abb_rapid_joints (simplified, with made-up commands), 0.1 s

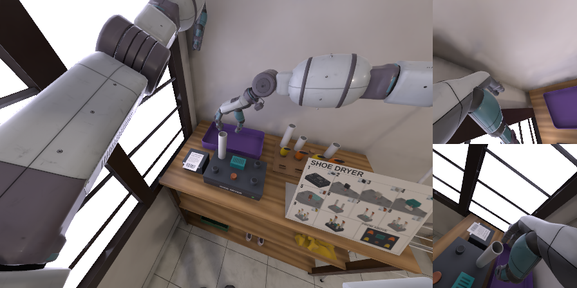R joints 111 48 -109 106 101 -41 -14, 658 -90 274, 1 0 -100, 41 91 0, 59, tips 21 18 153, 34 98 155, 9 98 154. L joints 106 -5 -36 29 22 -101 13, 923 48 549, -26 22 -94, -96 -4 26, 119, tips 21 14 152, 30 -130 154, 6 -130 154. Torso joints 551. Base. Camera 132 -3 712, 69 -4 -72, -5 -100 0
T_ROB_R: MoveAbsJ [110.7,48.1,-108.6,106.0,101.5,-40.8,-13.9], v10, fine, tool0;
T_ROB_R: g_MoveTo 59.4;
T_ROB_R: Set_thumb [21.3,18.2,152.9];
T_ROB_R: Set_index [34.0,97.7,154.5];
T_ROB_R: Set_middle [8.6,98.3,154.1];
T_ROB_L: MoveAbsJ [105.9,-4.7,-35.8,28.6,21.6,-100.8,13.0], v10, fine, tool0;
T_ROB_L: g_MoveTo 119.0;
T_ROB_L: Set_thumb [21.4,13.6,151.9];
T_ROB_L: Set_index [29.9,-129.6,153.6];
T_ROB_L: Set_middle [5.8,-130.1,154.5];
Set_torso [550.8];
Set_base [0.0,0.0,0.0];

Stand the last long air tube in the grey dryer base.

T_ROB_R: MoveAbsJ [110.6,51.8,-108.0,104.0,104.2,-42.6,-18.2], v300, fine, tool0;
T_ROB_R: g_MoveTo 59.8;
T_ROB_R: Set_thumb [21.4,17.8,152.9];
T_ROB_R: Set_middle [8.5,97.9,154.0];
T_ROB_L: MoveAbsJ [106.1,-4.8,-35.8,28.3,21.6,-100.6,13.0], v20, fine, tool0;
T_ROB_L: Set_thumb [21.4,13.5,151.9];
Set_base [0.0,-0.1,0.0];
